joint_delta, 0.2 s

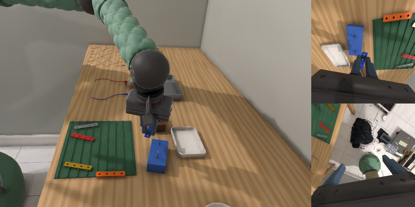R joints 95 29 -81 114 -81 98 -94, 642 17 269, 0 0 -100, 0 -100 0, 110. L joints 94 29 -106 57 92 -93 -35, 1003 330 90, -14 23 -96, -88 -47 1, 15. Torso joints 626. Camera 1377 -110 498, -55 68 -49, 74 66 8

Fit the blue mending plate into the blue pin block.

R499499499500499499501500 L482439505377505493493485
